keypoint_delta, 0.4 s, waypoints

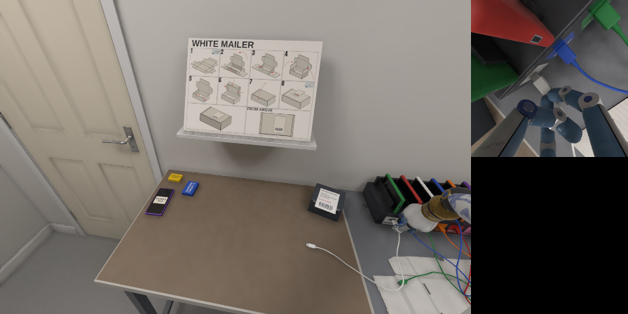R 602 667 474, 0 94 35, 9 35 -93, 12, tips 0 27 99, 3 5 143, -9 1 144. Base. Camera 720, 0 60 80, 100 0 0

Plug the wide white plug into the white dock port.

R497509503498504489497496510t500500500i492496495m509501496 B500500500
